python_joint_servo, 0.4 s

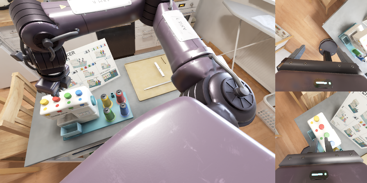R joints 105 27 -92 108 -72 -3 -46, 502 13 338, 34 27 -90, 62 -79 -1, 23. L joints -23 138 20 97 -74 43 138, 467 384 396, -4 0 -100, 29 -96 -1, 110. Torso joints 816. Base. Head -44 57. Camera 107 -47 713, 38 -38 -84, -70 -72 0
right.servo_j([1.835, 0.473, -1.603, 1.877, -1.251, -0.059, -0.804])
right.gripper.move(0.023)
left.servo_j([-0.403, 2.413, 0.342, 1.685, -1.286, 0.746, 2.403])
left.gripper.move(0.110)
torso.move(0.816)
base.move(0.000, 0.000, 0.000)
head.move(-0.770, 1.000)

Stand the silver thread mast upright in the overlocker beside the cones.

right.servo_j([1.865, 0.541, -1.735, 1.855, -1.258, -0.090, -0.609])
left.servo_j([-0.401, 2.414, 0.342, 1.684, -1.288, 0.747, 2.402])
torso.move(0.815)
head.move(-0.769, 1.000)
